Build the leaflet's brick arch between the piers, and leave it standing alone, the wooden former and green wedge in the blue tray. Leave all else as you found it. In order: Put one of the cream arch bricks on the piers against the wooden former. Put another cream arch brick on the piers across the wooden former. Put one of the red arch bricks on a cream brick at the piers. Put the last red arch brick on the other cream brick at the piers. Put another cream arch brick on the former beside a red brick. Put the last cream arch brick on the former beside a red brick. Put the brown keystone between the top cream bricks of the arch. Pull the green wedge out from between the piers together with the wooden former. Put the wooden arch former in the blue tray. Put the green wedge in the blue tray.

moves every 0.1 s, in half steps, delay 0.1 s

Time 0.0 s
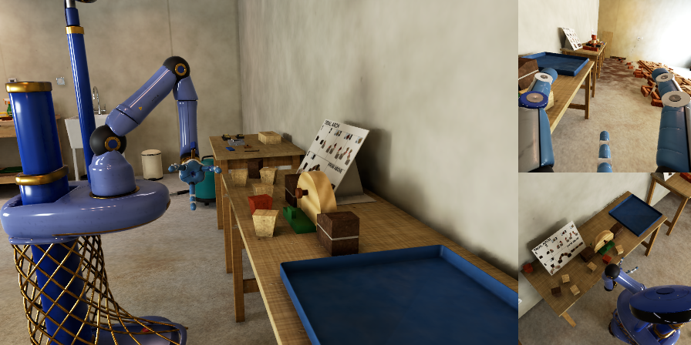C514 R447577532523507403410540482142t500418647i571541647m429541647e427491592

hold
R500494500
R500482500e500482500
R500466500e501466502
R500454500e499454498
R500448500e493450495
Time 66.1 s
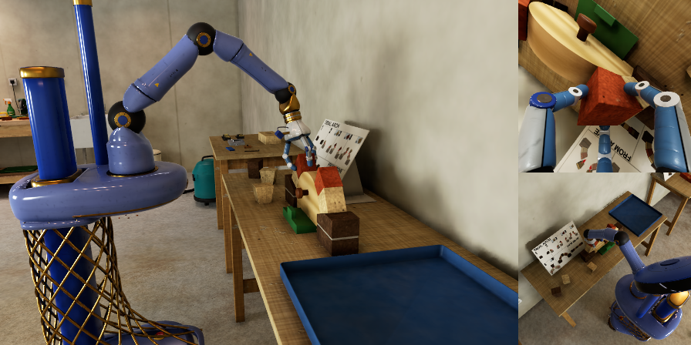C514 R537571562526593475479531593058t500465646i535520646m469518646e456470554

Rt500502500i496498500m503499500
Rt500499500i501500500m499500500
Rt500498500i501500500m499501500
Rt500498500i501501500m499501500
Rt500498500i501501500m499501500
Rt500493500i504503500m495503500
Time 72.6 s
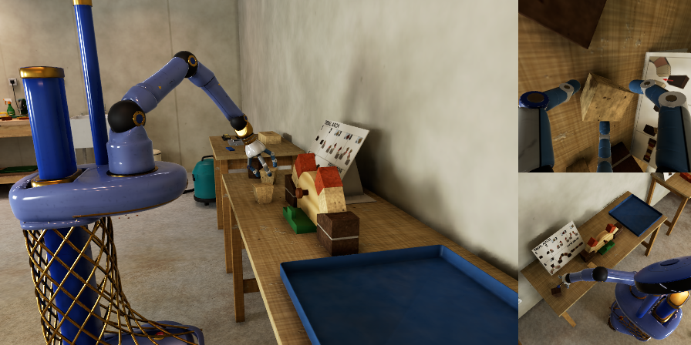C514 R506600652545589510584461463073t500456647i539522646m461522646e432487611

R505514497t500512500i490494500m510494500
Rt500501499i497498499m502499499
Rt500506497i487494496m512494496
Rt500515494i475487491m523487491
Rt500521493i470485488m528484489
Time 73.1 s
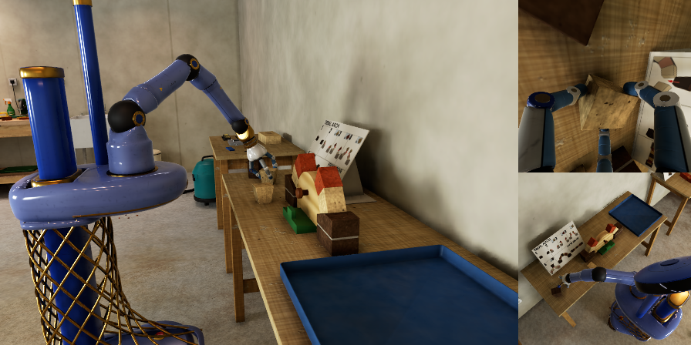C514 R507602652545589510584461463059t500464645i535518646m467518645e433488612

Rt500519494m527485489
R500500500
R500498500
R500492500i471488488
R499484498502500499500m527486489
R497470490503502501500
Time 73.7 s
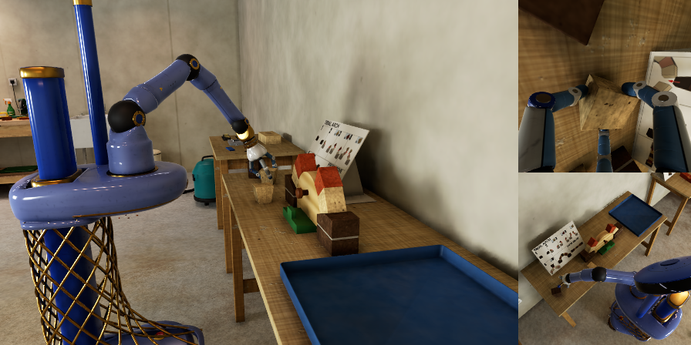C514 R507601652545589510584461463057t500465645i533517646m466517645e433488611

R498456479503504501500
R499446455504510503500i473488490m529487489
R503444433505514504500
R505446411506518506500
R506450401506520508500e511440431
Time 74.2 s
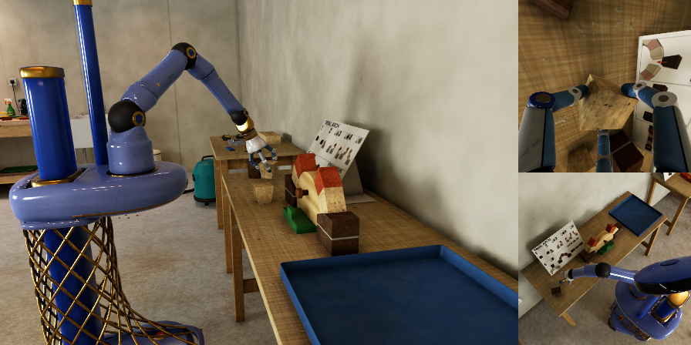C514 R507590641544589510582465455057t500465645i532517645m466517646e432474601

R506450397506522508500m530488488e510444426
R507450394506524506500e505448425
R507452394506524506500e502452424
R508452396506522506500e500456423
R508450396506522508500e493460424
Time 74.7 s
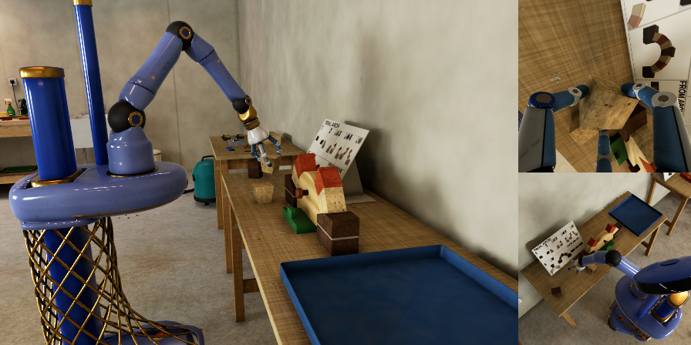C514 R509577613540591507572473437057t500465645i532517646m466518646e433460580

R505450395506522508500e490464426
R507452394506522506500
R509456398505522504500
R509464416505518504500
R506472435503514505500t500517494i473489489m530488488
